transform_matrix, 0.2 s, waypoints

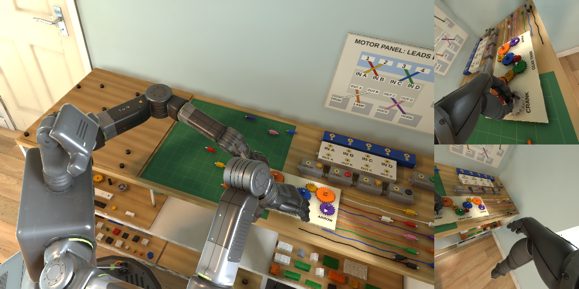R 564 -217 324, 0 0 -100, 100 0 0, 96, tips 15 -12 123, 21 106 124, 4 106 125, -13 107 122, -28 104 102. L 655 89 48, 0 0 -100, -98 19 0, 11, tips 15 -34 124, 24 -60 125, 6 -60 125, -10 -43 56, -22 -42 51. Base. Camera 267 -631 1058, 21 66 -72, 96 -27 4
right matrix: 0.001 1.000 -0.003 0.564 1.000 -0.001 0.002 -0.217 0.002 -0.003 -1.000 0.324; gripper: 0.096; thumb: 0.015 -0.012 0.123; index: 0.021 0.106 0.124; middle: 0.004 0.106 0.125; ring: -0.013 0.107 0.122; little: -0.028 0.104 0.102
left matrix: -0.192 -0.981 0.000 0.655 -0.981 0.192 0.003 0.089 -0.003 0.001 -1.000 0.048; gripper: 0.011; thumb: 0.015 -0.034 0.124; index: 0.024 -0.060 0.125; middle: 0.006 -0.060 0.125; ring: -0.010 -0.043 0.056; little: -0.022 -0.042 0.051
base: 0.000 0.000 0.000

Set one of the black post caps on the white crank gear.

right matrix: 0.001 1.000 -0.002 0.565 1.000 -0.001 0.001 -0.217 0.001 -0.002 -1.000 0.324
left matrix: -0.189 -0.982 -0.004 0.655 -0.982 0.189 0.003 0.089 -0.002 0.004 -1.000 0.052; gripper: 0.015; thumb: 0.015 -0.031 0.124; index: 0.024 -0.062 0.125; middle: 0.006 -0.063 0.125; ring: -0.011 -0.044 0.056
base: 0.000 0.001 0.000
